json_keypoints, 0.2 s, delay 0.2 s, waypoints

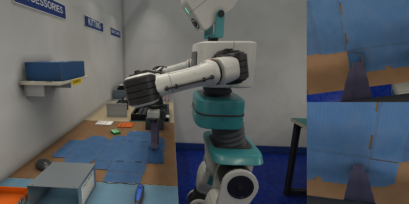R 306 -86 15, 0 0 -100, 0 -100 0, 0. L 306 90 71, 0 1 -100, 0 -100 -1, 0. Base. Camera 244 946 449, 8 -97 -21, -100 -8 1
{"right": {"points": [306.3, -85.8, 134.8, 306.4, -76.1, 14.8, 306.3, -96.1, 14.8]}, "left": {"points": [305.6, 88.8, 191.3, 305.7, 79.6, 71.3, 305.7, 99.6, 71.4]}, "base": [0.0, 0.0, 0.000]}

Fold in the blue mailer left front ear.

{"right": {"points": [306.0, -86.4, 127.9, 306.4, -76.2, 7.9, 306.4, -96.2, 7.9]}, "left": {"points": [306.6, 60.0, 156.1, 306.4, 49.5, 36.2, 306.3, 69.6, 36.1]}}
